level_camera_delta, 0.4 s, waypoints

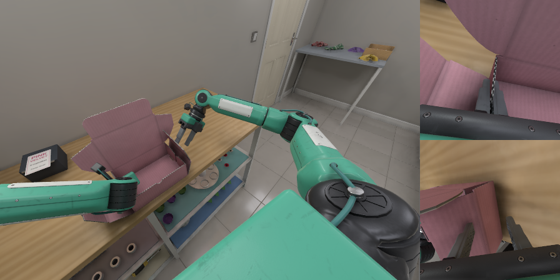R -121 472 495, -48 75 -45, 54 66 52, 54. L -349 524 325, -54 63 55, 71 -1 71, 2. Base. Head -34 43. Camera 567, 0 68 73, 100 0 0

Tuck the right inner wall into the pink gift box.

R467502469501500500506 L498505500503500504498 B500500500
